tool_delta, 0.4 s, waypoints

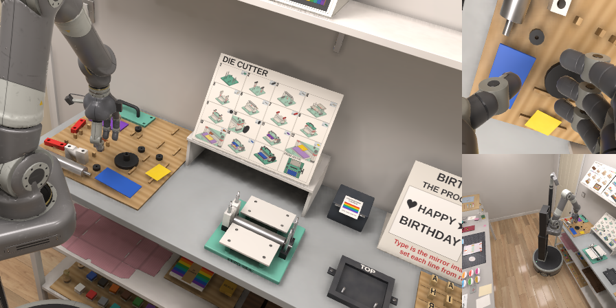R -285 869 1139, 1 100 4, 6 -4 100, 38, tips 0 -31 176, 30 29 178, 0 30 178, -30 30 178. Camera 1011, 9 60 79, 99 -15 0

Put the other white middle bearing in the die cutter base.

R603532540500500529501t500500500i500500500m500500500r500500500
